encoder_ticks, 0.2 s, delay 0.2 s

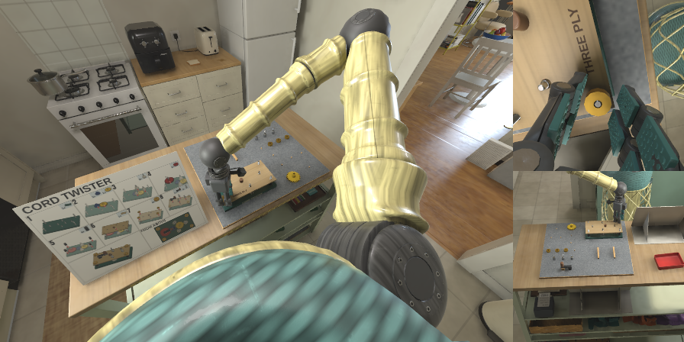R joints 118 48 46 138 -93 -62 -150, 492 -176 988, 0 0 -100, -80 60 0, 36. Torso joints 748. Base. Head -36 50. Camera 113 -46 1593, 52 -38 -76, -59 -81 0
3396,2592,2573,3615,989,1346,344,36,748,0,0,2048,1638,2614

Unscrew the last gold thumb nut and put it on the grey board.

3397,2590,2570,3614,989,1349,476,36,749,0,0,2048,1638,2613
